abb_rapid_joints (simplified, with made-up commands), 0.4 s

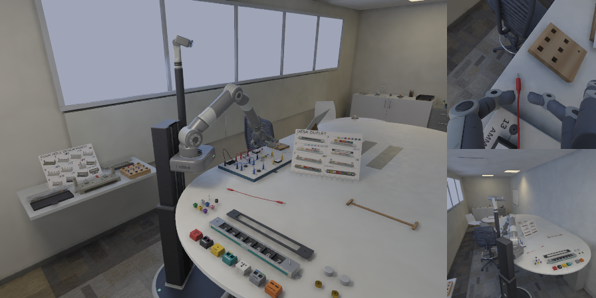R joints -48 48 18 91 -26 14 71, 390 671 45, 15 50 -85, 99 0 17, 21, tips 0 -23 158, 30 124 158, 0 21 160, -30 124 158. Torso joints 973. Base. Camera 686 -1408 798, -27 90 -35, 96 28 -2
MoveAbsJ [-48.5,48.5,18.1,90.5,-25.5,14.4,71.0], v10, fine, tool0;
g_MoveTo 20.7;
Set_thumb [0.0,-23.0,158.0];
Set_index [30.3,123.9,157.8];
Set_middle [0.0,21.1,160.1];
Set_ring [-30.3,124.2,157.5];
Set_torso [973.0];
Set_base [0.0,0.0,0.0];

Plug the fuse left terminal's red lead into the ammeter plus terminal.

MoveAbsJ [-49.9,54.3,18.7,82.7,-27.1,20.1,67.0], v100, fine, tool0;
g_MoveTo 20.4;
Set_thumb [0.0,-23.6,158.7];
Set_index [30.3,124.2,156.4];
Set_middle [0.0,21.0,160.4];
Set_ring [-30.3,124.9,157.1];
